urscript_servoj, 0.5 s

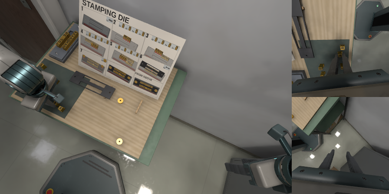R joints 99 74 -90 109 95 -97 -2, 511 -475 205, 0 1 -100, 61 -79 0, 50. L joints 97 43 -117 135 79 -78 13, 415 227 44, -3 14 -99, -98 -18 0, 15. Torso joints 730. Base. Camera 381 -155 717, 35 7 -94, 46 -88 10
servoj([1.7331, 1.2969, -1.5716, 1.9099, 1.6664, -1.6936, -0.0422]) # right
rq_move(155) # right
servoj([1.6880, 0.7492, -2.0423, 2.3570, 1.3787, -1.3692, 0.2285]) # left
rq_move(225) # left
set_torso([0.730])
set_base([0.000, 0.000, 0.0000])

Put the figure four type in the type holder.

servoj([1.7947, 0.7997, -1.9991, 2.3221, 1.4833, -1.4076, -0.0422]) # left
rq_move(255) # left
set_base([0.000, 0.000, 0.0002])
